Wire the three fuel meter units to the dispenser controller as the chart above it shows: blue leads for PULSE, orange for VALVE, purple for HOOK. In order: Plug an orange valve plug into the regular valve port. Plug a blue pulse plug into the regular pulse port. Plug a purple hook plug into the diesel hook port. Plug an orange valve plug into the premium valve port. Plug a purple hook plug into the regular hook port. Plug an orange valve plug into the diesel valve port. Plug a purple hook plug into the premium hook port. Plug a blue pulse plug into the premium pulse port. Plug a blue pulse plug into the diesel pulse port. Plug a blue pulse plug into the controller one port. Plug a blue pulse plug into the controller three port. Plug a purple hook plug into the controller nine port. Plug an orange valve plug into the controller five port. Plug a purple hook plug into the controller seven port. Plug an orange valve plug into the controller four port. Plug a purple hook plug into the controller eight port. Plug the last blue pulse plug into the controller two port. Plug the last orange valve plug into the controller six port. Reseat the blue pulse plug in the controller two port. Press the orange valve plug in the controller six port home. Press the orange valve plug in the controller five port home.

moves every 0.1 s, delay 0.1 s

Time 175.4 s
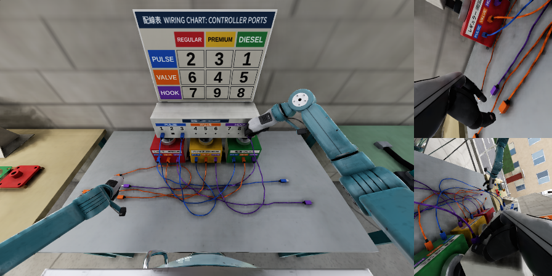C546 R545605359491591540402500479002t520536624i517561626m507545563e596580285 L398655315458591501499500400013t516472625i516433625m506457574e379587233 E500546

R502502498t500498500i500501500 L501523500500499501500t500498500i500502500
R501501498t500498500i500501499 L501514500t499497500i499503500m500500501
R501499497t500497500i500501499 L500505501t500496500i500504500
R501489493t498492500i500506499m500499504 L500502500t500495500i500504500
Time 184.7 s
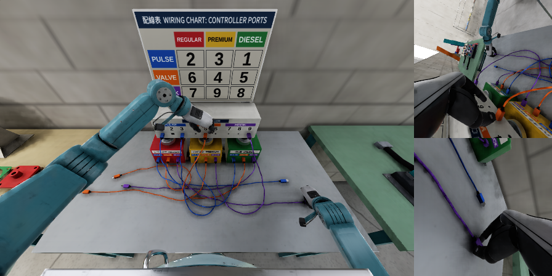C546 R612660308543590500500500600001t515535624i516559625m506544570e591605213 L494593352507591540402499519015t516474625i516431625m506457574e418574297 E500546

R496466502500491500500m500500497 L472501491501488504500
R487456504500486500500m500500497 L462501488501485506500
R478452507500482500500 L457501487500482507500
R472454509499481501500m500500497 L455501487500481507500
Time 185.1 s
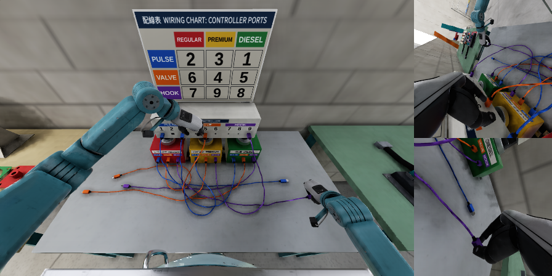C546 R607644310542590508482499598001t515535624i516559625m506544567e602597212 L479593348492591541400492499015t516474625i516431625m506457574e407575292 E500546

R470456512499481501500 L454501487500481506500
R469456514500481500500m500500497 L453501486499482506500
R470457518500482500500 L452501486498481506500
R471459522499482500500 L452501486498481506500
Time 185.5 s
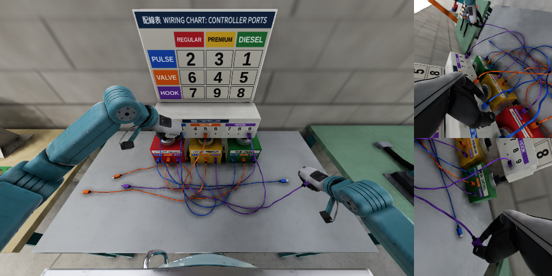C546 R594626317538590519456500590001t515535624i516559625m506544564e613590220 L459594341474590536405484472015t516474625i516431625m506457574e394574284 E500546

R470460523499482501500m500501498 L451502486498481505500
R468460521500482501500 L449503486498481505500
R465461518500481501500e507490541 L447505487499481504500
R462465517500481500500e500495543 L447508487499481503500
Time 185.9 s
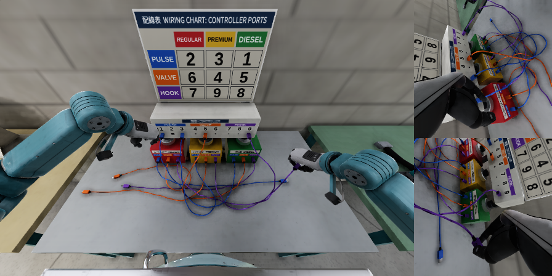C546 R580609326532591528434500575002t515535624i516559625m506545562e619584238 L436595335459588525418477447015t516474625i516431625m506457574e382571273 E500546

R458471515500481500500e494499543 L447513488499481502500
R454477513500481501500e488502542 L448518489499481501500
R452483511500480501500e482506540 L449522490500482500500
R451488510500480501500 L451526492500482500500
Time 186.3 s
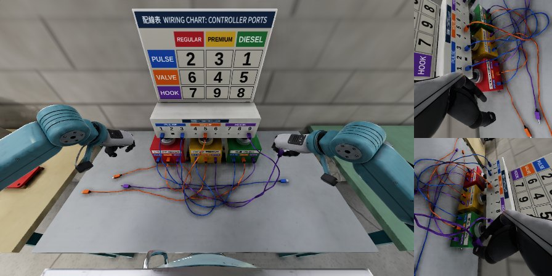C546 R561599332523591536415501553002t515535624i516559625m506545562e614584256 L414602330453588511436475427015t516474625i516431625m506457574e371565258 E500546

R450493513500481501500 L453531493501483499500
R450497518500481501500 L455535494502483499500
R450499521500481501500 L456536495503484498500
R450499522500481500500 L456536495504484498500
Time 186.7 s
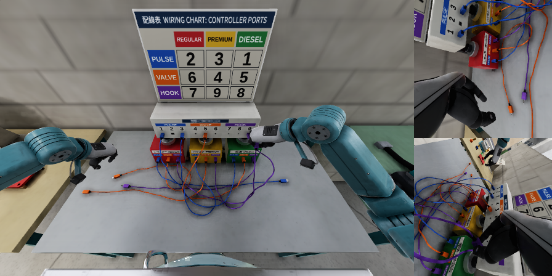C546 R539597339511591540404500527002t515535624i516559625m506545562e602586273 L394616327453588502456478413015t516474625i516431625m506457574e366559246 E500546

R455503523500481500500 L456537495505484498500
R463512526501482501500 L456537495506485498500
R476519525501486501500 L457537494507485498500
R490521520 L457537494507485498500
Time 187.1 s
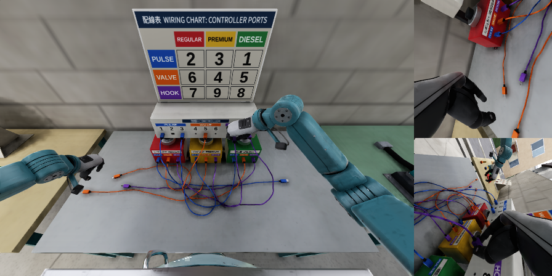C546 R523601349501591542400500502002t515535624i516559625m506545562e590585284 L376632325456590498476487404015t516474625i516431625m506457574e364556241 E500546

R498516512500498500500 L457536494507486499500
R501508505 L459535494508486499500
L464531494507488500500
L473524496505492500500
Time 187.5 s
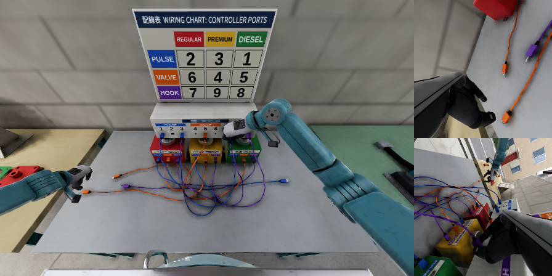C546 R523605353500591542400500500002t515535624i516559625m506545562e588586284 L358647322458591499496497400015t516474625i516431625m506457574e366562239 E500546

L483515498503495500500
hold
R500500500
L500500500
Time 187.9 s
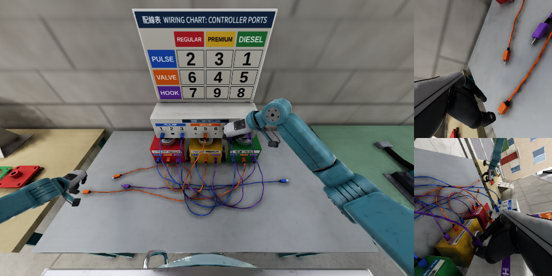C546 R523605353500591542400500500002t515535624i516559625m506545562e588586284 L354651322458591500500500400015t516474625i516431625m506457574e367565238 E500546

hold
hold
hold
hold
R499501502501501500500
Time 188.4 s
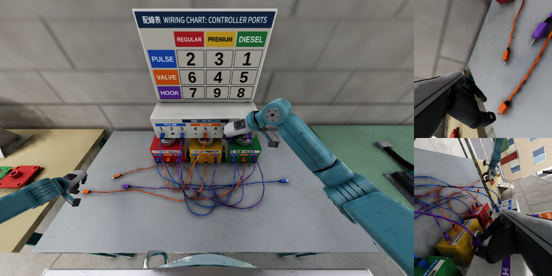C546 R523605353500591542400500500002t515535624i516559625m506545562e588586284 L354651322458591500500500400015t516474625i516431625m506457574e367565238 E500546

R498501504
R498501505
R500500506
R500500506
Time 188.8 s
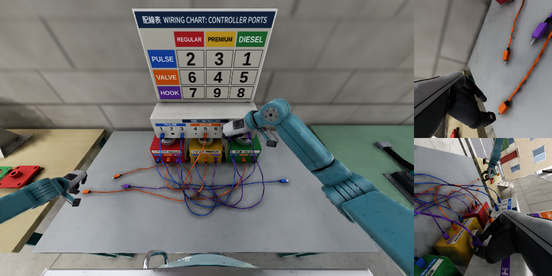C546 R522606355501591542400500501002t515535624i516559625m506545562e587586285 L354651322458591500500500400015t516474625i516431625m506457574e367565238 E500546

R500499506
hold
hold
hold
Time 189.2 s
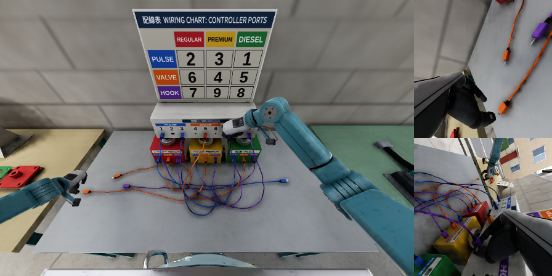C546 R522605356501591542400500501002t516535624i516559625m506545562e586585286 L354651322458591500500500400015t516474625i516431625m506457574e367565238 E500546

hold
R501500503501497500500t502527489i505473488
R502500506501494500500t502528488i505473487
R502500507500493500500
R501500506500493501500i505472487 L500500501
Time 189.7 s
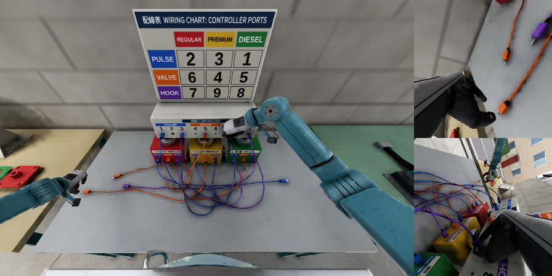C546 R522605357498591542400500494001t516535624i517559625m506545562e586584287 L354651322458591500500500400015t516474625i516431625m506457574e367565238 E500546

R501500507501493501500
R502501508501494500500
R502501508500495499500
R502501508500495500500
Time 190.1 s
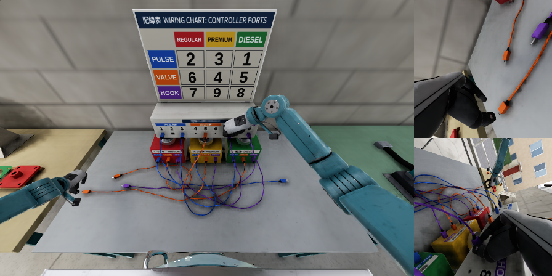C546 R523605359493591542401500485001t518536624i516559626m506545562e585583289 L354651322458591500500500400015t516474625i516431625m506457574e367565239 E500546

R502501508501495500500
R503501508501495500500
Rt498526489i506471486
hold
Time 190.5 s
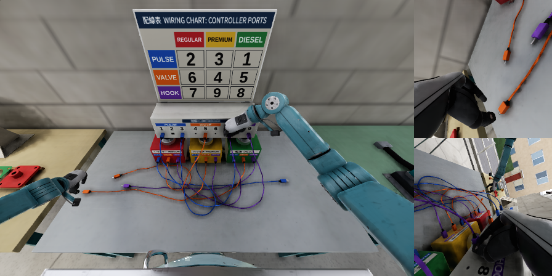C546 R523605360490591541402499478000t519537623i516560626m506545562e585581291 L354651322458591500500500400015t516474625i516431625m506457574e367565239 E500546

hold
R502501502t498513495i503484494 L500513501t500498499
R502502499t500499500i500499500 L500525501500500501500t500494498i500504499m500500499
R502502499i500501500 L500528501t499499500i499501500m500500501
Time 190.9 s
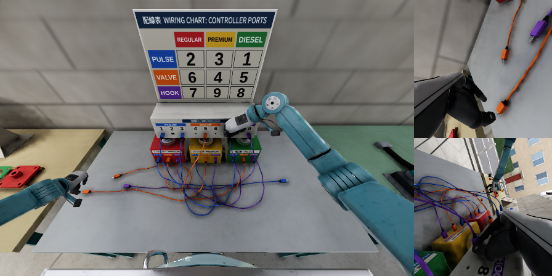C546 R523605359490590542402499478002t519537624i516561626m506545562e585582289 L354656322458591500500500400013t516472624i516432625m506457574e369570239 E500546

R501501499t501498500i500501500 L500522500t500498500i500502500m500499500
R501501498t500498500i500501500 L500514500t500491498i501508498m500500498
R501499497t500497500i500501499 L500506500500501500500t500497500i500503500m500500501
R501489493t499492500i500506499m500499504 L500502500t500498501i500502501m500500501
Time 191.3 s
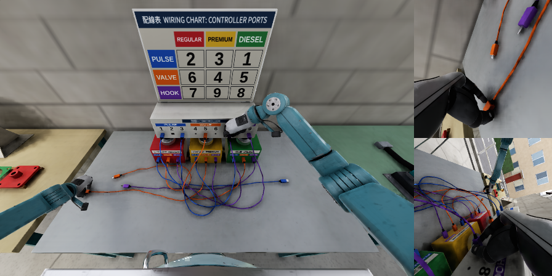C546 R523605358491590542402500479006t519534624i515564626m506545562e586582289 L354662322458591500500500400004t516466623i516438624m506457573e371575239 E500546

R500478488t498492501i500506499 Lt500503501i499496501
R500472486t497493500m500499508 Lt501491498i501508498m500500498
R499474487t497497500i500501500 Lt502480493i503519493m500500497
R499484492m500500506 Lt503475491i504524491m500500497
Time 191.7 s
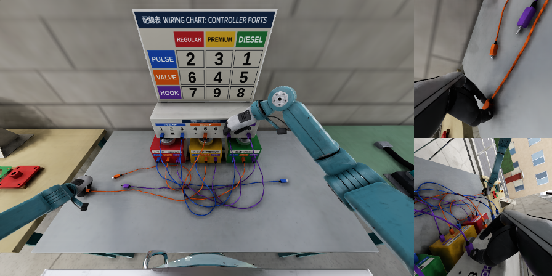C546 R523594352491590542402500479016t516526624i515570625m507544570e588580289 L354662322458591500500500400001t515464623i516439624m506457572e371575239 E500546

R500494497t499499500m500500502 L500501500t502481493i503519493m500500497
R500499500500499500500i500499500m500500502 Lt502484494i502516494m500500497
Rm500500502 Lt502481492i501519492m500500497
Lt503478491i503521492m500500497
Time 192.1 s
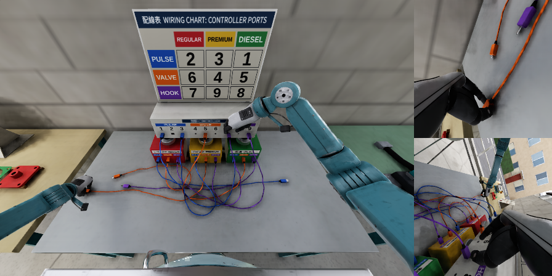C546 R523594352490590542402500478016t515525624i515569625m507543572e589579289 L354662322458591500500500400001t515464623i516440624m506456569e371575239 E500546

R504500498500503500500m500500502 L500494500500501500500t502481492i503518493m500500497
R513500494500507500500 L500481500499503500500t503480492i504519492m500500497
R524500489500512500500 L506468501498506500500t503482493i502518493m500500497
R532501485500516500500 L517460502497509500500t503485494i502515494m500500497
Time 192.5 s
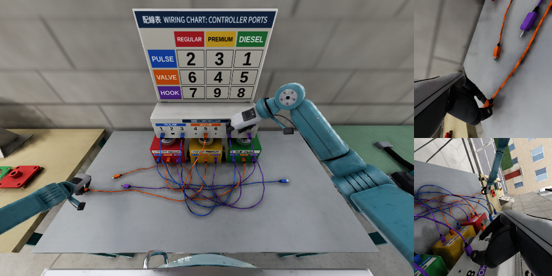C546 R529594349495590543401500488016t515525624i515569625m507543574e594581285 L355655322458591501495499400000t515463623i518440625m506456565e368568239 E500546

R536501483500519500500e527508472 L528459503497512500500t502488495i500513495
R537502483499519500500 L536462504496513501500t502485494i500515494m500499498
R537502483499519500500 L541466505496514501500t503482493i502517493
R538501484500520500500 L542466505497514500500t503479492i503519492
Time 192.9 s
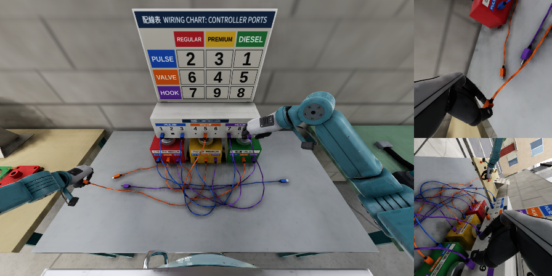C546 R547594341508590542402500519016t515525624i515569625m507543574e605583273 L371637324457590505474493404001t515464623i516440624m506455563e364556239 E500546

R538502484500520500500 L542466505497513500500t504478491i504520491
R537504484500519500500 L542466505497513501500i503521491
R537509485499519500500 L542466505498514501500
R536513487499520500500 L541466505498514500500
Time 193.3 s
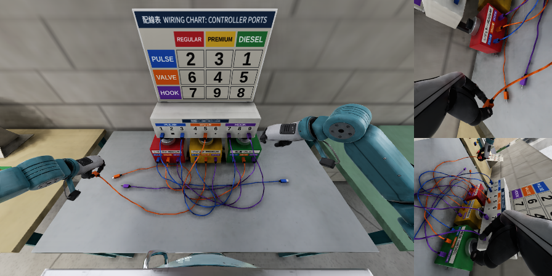C546 R561596335518590539410499543016t515525624i515569625m507543574e616581258 L387624326457590510458490410001t515464623i516440624m506455562e363552241 E500546

R535518490500520499500 L541466505498514500500t503480493i503518493
R532523492500520499500e507504470 L542467505498514501500t503479491i504520492
R529529495500519500500e500509473 L542468506499515501500t503480492i503518493
R525533498500519500500 L544471506499515500500t502483494i502516494
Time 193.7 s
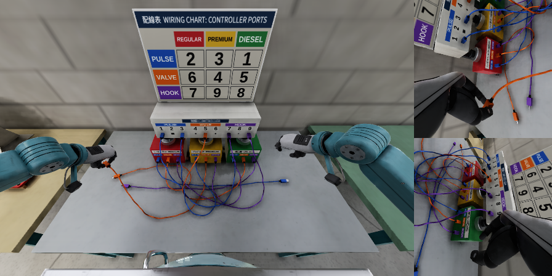C546 R577607331529591531428499570016t515525624i515569625m507543574e619582245 L407608329459590518438487423001t516464623i516440624m506455562e365556246 E500546

R522536500500520500500 L545474507500515500500t502486495i501514495
R518538502500520500500 L547478509500515499500t501492498i501508498
R516539503500520499500 L549481510500515499500e518522534
R514539504500520499500 L550485510501515499500
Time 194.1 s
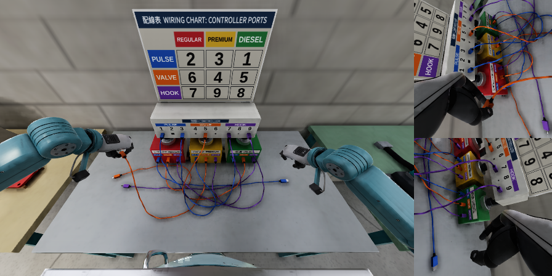C546 R584621332536591522449500586016t515525624i515569625m507543574e614590239 L425600332464590525424488436002t516464624i515439625m506455562e371566258 E500546

R514540505500519500500 L551490511501515499500t502490497i502510497
R514540505500519500500 L551494512501515498500
R514539505500519500500 L551497513501516497500
R513538505500519500500 L551498513501516497500
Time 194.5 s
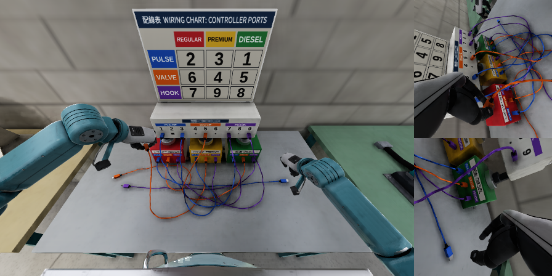C546 R590638333541591511475500597016t515525624i515569625m507543574e603600238 L447597337473590534411490455002t516464624i516439625m506455562e383574273 E500546

R511534504500516500500 L551499513501516497500
R509527503500512499500 L551499513501516497500
R506517502500507499500 L550499513501517496500
R502507501 L550499513501517496500t500489496i501512496
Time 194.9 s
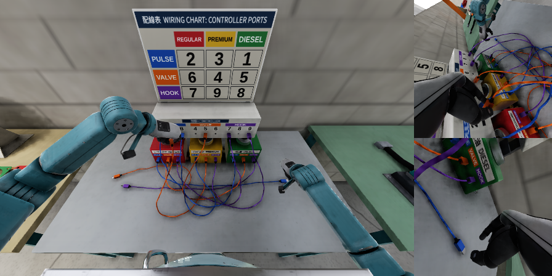C546 R594650334543590502493500600016t515525624i515569625m507543574e595605239 L469597343486591540403495477002t516464624i516439625m506455562e397577284 E500546

L545504515501516496500t501486495i502514495
L536513520501515496500t501484494i502517494
L523520521501512497500t502482493i503519493
L510521518t503479492i504521491
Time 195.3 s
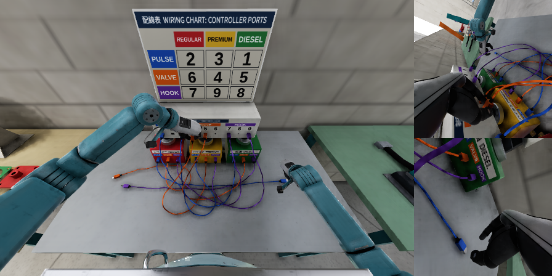C546 R594650334543590503494500600016t515525624i515569625m507543574e595605239 L486602352499591542400500500001t516464624i516440625m506455562e409578291 E500546

L502515511500502499500t503477490i504523490
R500500500 L499507505
Lt502484494i500517493
Lt504492498i492510496
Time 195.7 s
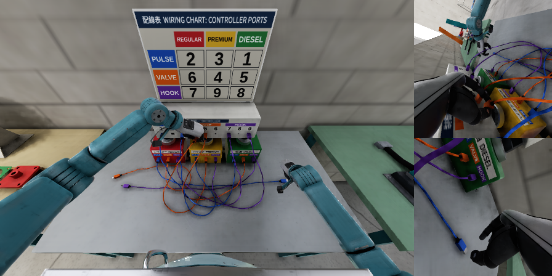C546 R594650334543590503494500600016t515525624i515569625m507543574e595605239 L486605354500591542400500501000t511462623i522440625m506455562e410579291 E500546

Lt508493498
Lt509491498i498510497
Li501509498
Lt502489496i501509497
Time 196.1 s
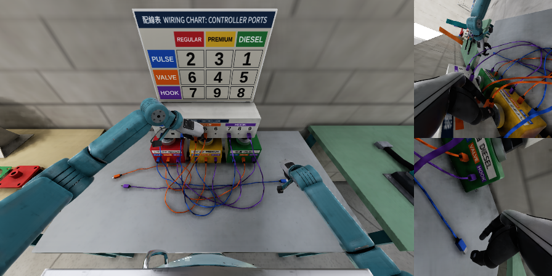C546 R594650334543590503494500600016t515525624i515569625m507543574e595605239 L486605354500591542400500501002t519464624i516439625m506455562e410579291 E500546

hold
Lt499490497
hold
hold
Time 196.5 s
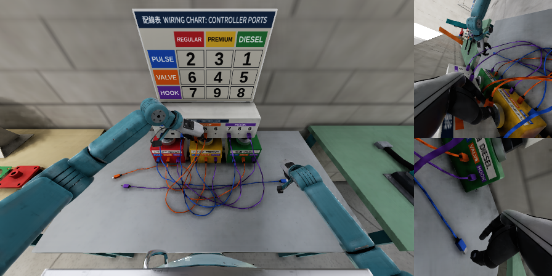C546 R594650334543590503494500600016t515525624i515569625m507543574e595605239 L486605354500591542400500501002t518464624i515439625m506455562e410579291 E500546

hold
hold
hold
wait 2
L499500501501503500500t499490497i502510497
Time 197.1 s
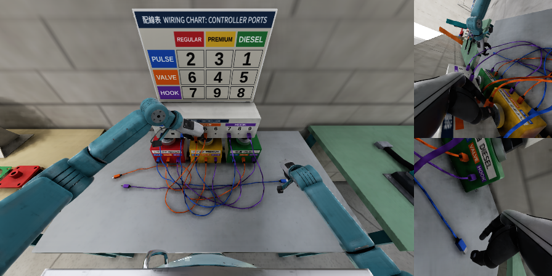C546 R594650334543590503494500600016t515525624i515569625m507543574e595605239 L486605354500591542400500501002t518464624i515439625m506455562e410579291 E500546

L498499502501506500500
L498498502501508500500
L498499502501508500500
L499500503500505500500
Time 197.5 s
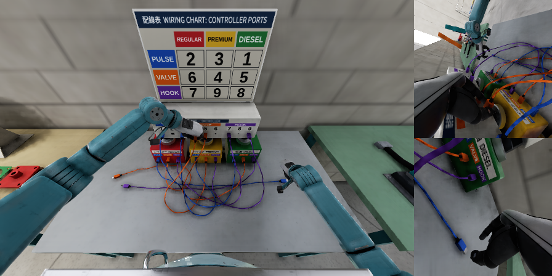C546 R594650334543590503494500600016t515525624i515569625m507543574e595605239 L485605354504590543400500509002t516464624i516439625m506455562e410578292 E500546

L499500505
L500500506
L500500506
hold
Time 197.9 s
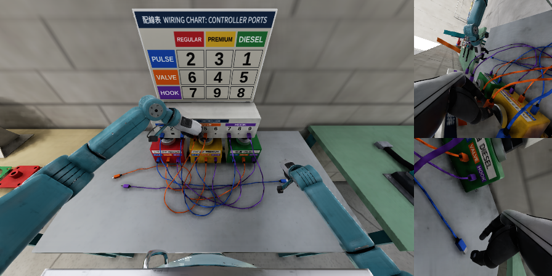C546 R594650334543590503494500600016t515525624i515569625m507543574e595605239 L485605356505590543401500512002t516464624i516439625m506455562e411577293 E500546

Lt500487496i502513496
L500500502t500485494i502516494
Lt500482493i502518493
Lt501480492i503520492
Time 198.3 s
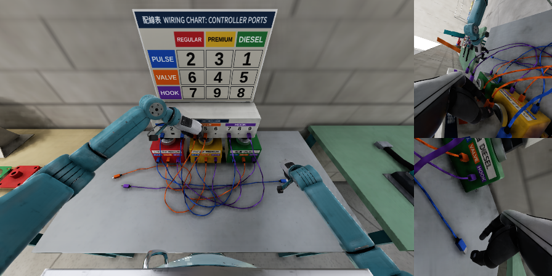C546 R594650334543590503494500600016t515525624i515569625m507543574e595605239 L485605357505590543401500512001t517464624i516440625m506455562e411577293 E500546

Lt501478491i504522491
Lt501477490i504523490
L500500502500502500500t501474489i504526488
L500501504500505500500t502474488
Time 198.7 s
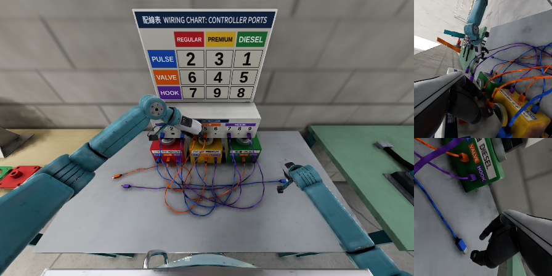C546 R594650334543590503494500600016t515525624i515569625m507543574e595605239 L485605357505590543401500512001t517464624i520440625m506455562e411577293 E500546

L501501504500507500500i500526487
L500500506501507500500
L499501507501507500500
L498501507500506500500
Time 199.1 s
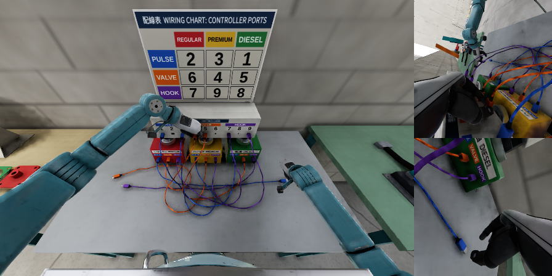C546 R594650334543590503494500600016t515525624i515569625m507543574e595605239 L485605358510590542402500522000t519463624i516440625m506455562e412576295 E500546

L498501507500505500500
L498501508501505500500t498475489
L498501508501505500500
L497501508501505500500
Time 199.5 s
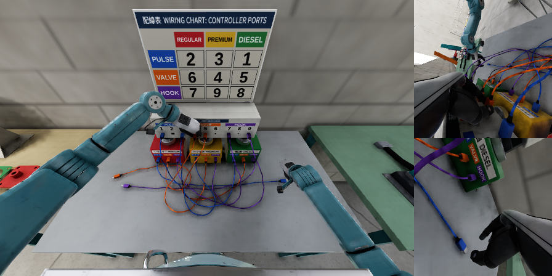C546 R594650334543590503494500600016t515525624i515569625m507543574e595605240 L485605359514590541405500531000t520462623i516439625m506455562e414575296 E500546

L498501508
L498501507501501500500t496477490
hold
hold
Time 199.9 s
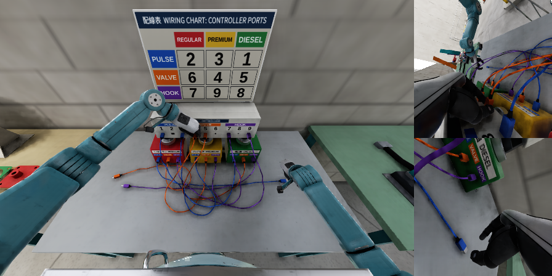C546 R594650334543590503494500600016t515525624i515569625m507543574e595605240 L484605359516590540406501535000t520462623i516438625m506455562e414575296 E500546

L499501507500499501500
L499501507500495501500
L500502508501491500500t495477490i505529487
L500502508501489500500
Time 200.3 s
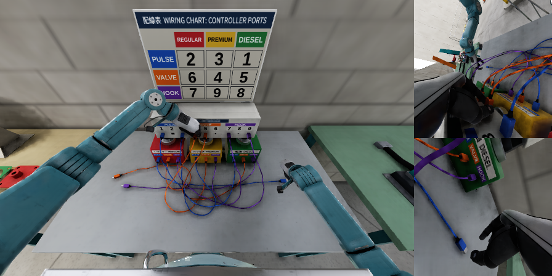C546 R594650334543590503494500600016t515525624i515569625m507543574e595605240 L485605360513590540405500531000t520462623i516439625m506455562e414575296 E500546

L499502508501489500500
L499502509501489500500t494477490i506530486
L499502509501490500500
L499502509501493500500t499475489i505527488
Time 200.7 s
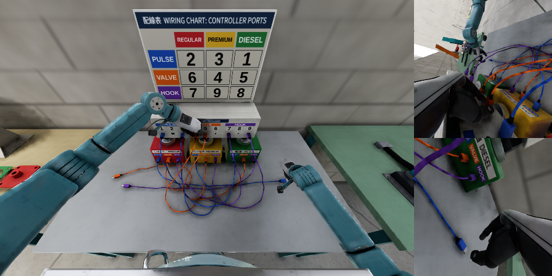C546 R594650335543590503494500600016t515525624i515569625m507543574e595605240 L485605360507590542401500516000t520462623i515439625m506455562e413576295 E500546

hold
L498503509
hold
hold
L499502501t498481492i503521492
